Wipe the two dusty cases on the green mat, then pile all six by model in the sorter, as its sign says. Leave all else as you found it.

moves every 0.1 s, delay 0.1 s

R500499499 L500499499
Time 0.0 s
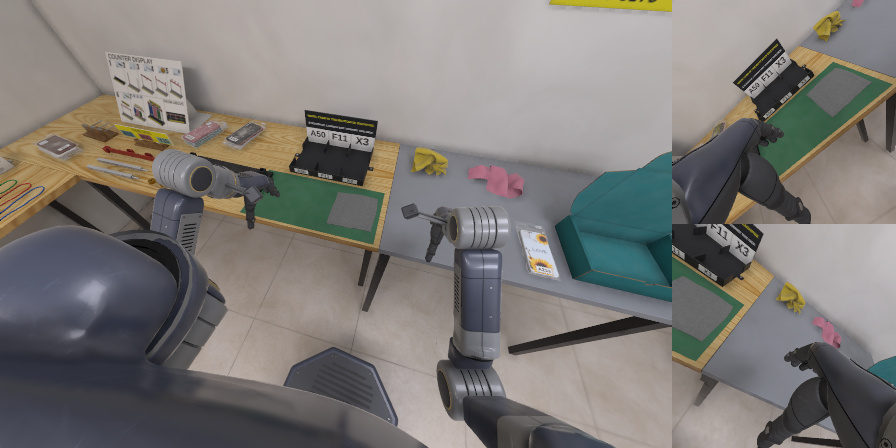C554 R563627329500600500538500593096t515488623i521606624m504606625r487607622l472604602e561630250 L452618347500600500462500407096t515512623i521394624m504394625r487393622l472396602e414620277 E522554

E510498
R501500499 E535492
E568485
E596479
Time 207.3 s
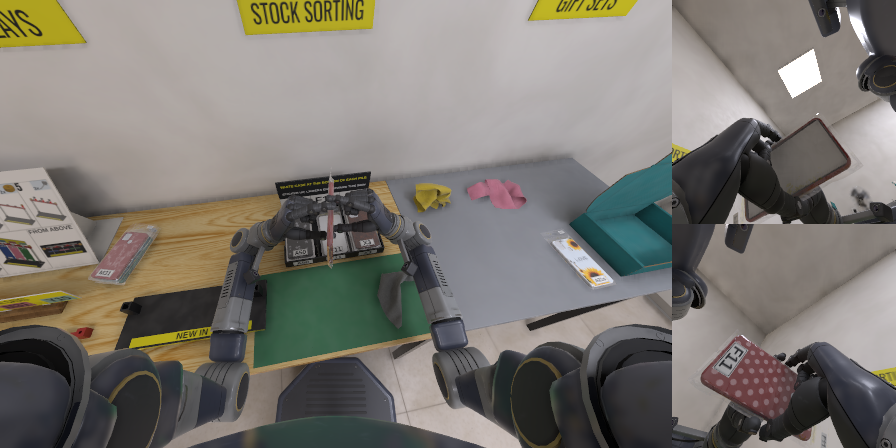C553 R499596328400500500500400500059t515495625i515595626m506544569r490540562l479539556e562634257 L497596323600500500500600500059t515504624i515404625m506455563r490457556l478458551e445635252 E500553

hold
Ri500492501m500500497r500501497l500500498
Lt501493501i500506501
Rm500500497l500500498 Lt500498500i500502500
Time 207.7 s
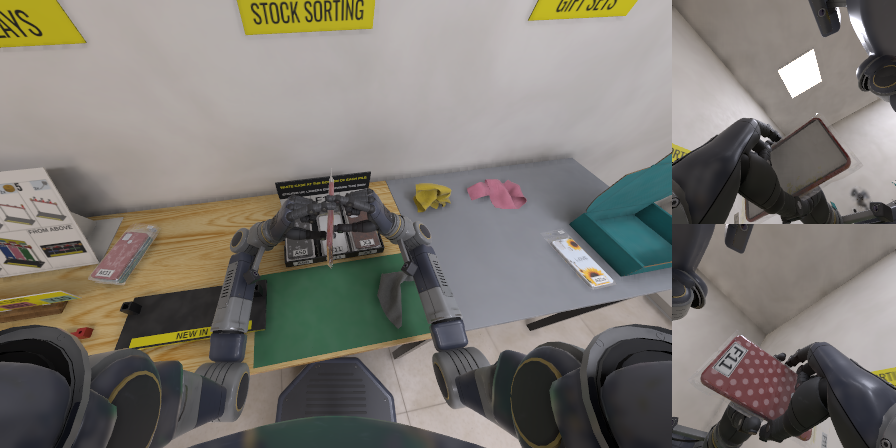C553 R499596328400500500500400500059t515495625i515595626m506544566r491540558l479540553e562634257 L497596323600500500500600500059t515504624i515404625m506455563r490457556l478458551e445635252 E500553

Lt500501500i500499500
Rm500501498r499501499l500501499 Lt500502500i500498500
Lt500503500i500497500
Lt500504500i500496500
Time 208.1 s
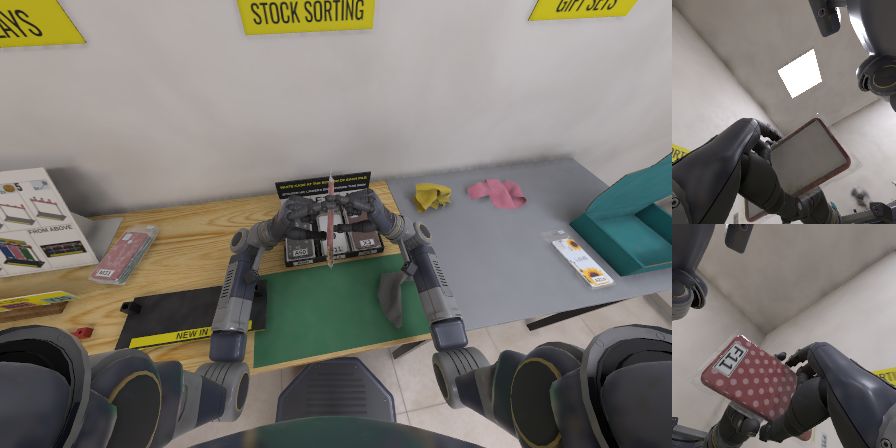C553 R499596328400500500500400500059t515495624i515595626m506544563r490541557l479540552e561634257 L497596323600500500500600500062t515506624i515402625m506455563r490457556l478458551e445635252 E500553

Rr500501499l500501499 Lt500506499i500493499m500501505r500501504l500501502
Lm500502507r500501503l500502505
Lm500501508r500502506l500501503
Lm500500506r500501504l500500502
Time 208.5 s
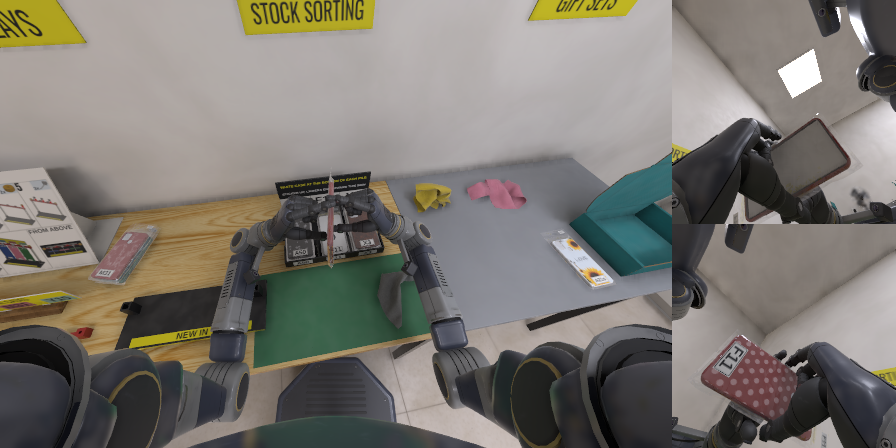C553 R499596328400500500500400500060t515495624i515595626m506545563r490542556l478542551e562634257 L497596323600500500500600500070t515512623i515396624m506457568r490458559l478460555e445635252 E500553

Lm500499504l501500502
Lr500500502
Lm500500501r500500502l500500502
Lm500500501r500500502l500500502
Lr500500502
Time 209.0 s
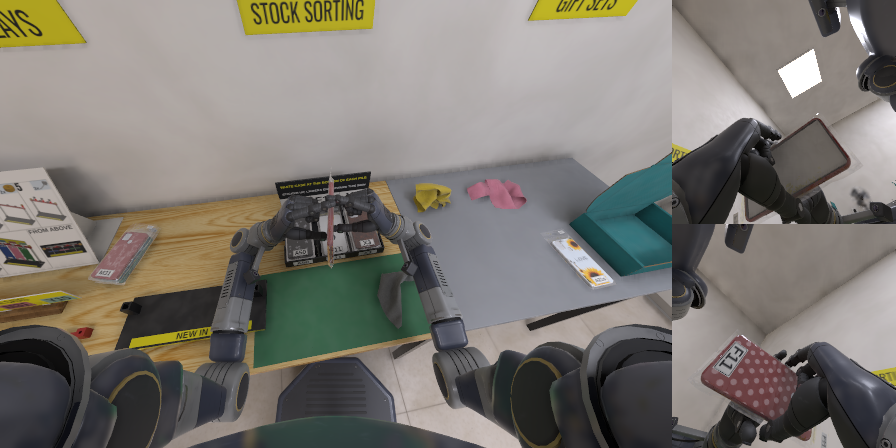C553 R499596328400500500500400500060t515495624i515595626m506545563r490542556l478542551e562634257 L497596323600500500500600500071t515513623i515396624m506457574r490459564l478460558e445635252 E500553

L497499499r500500502
L493499499l500501501
L489499499
L486500499
L480500499l501500500
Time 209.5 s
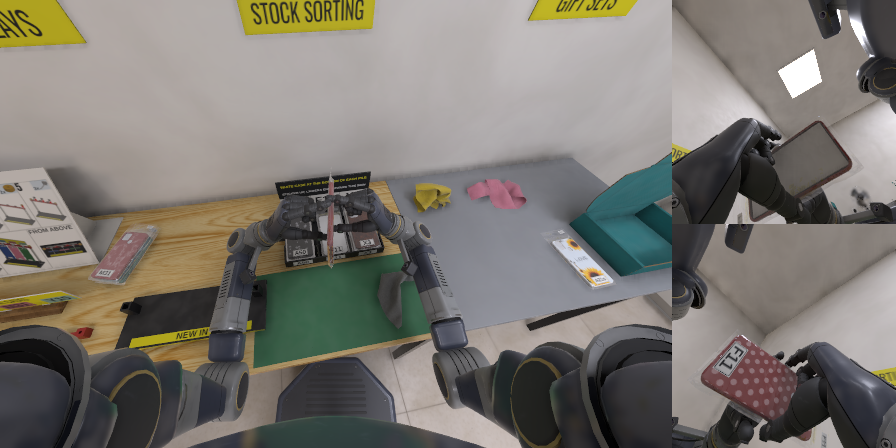C553 R499596328400500500500400500060t515495624i515595626m506545563r490542556l478542551e561634257 L494596323600500500500600500071t515513623i515396624m506456574r490459566l478461559e445635252 E500553

L474499499
L476499499
L482500499
L491500498
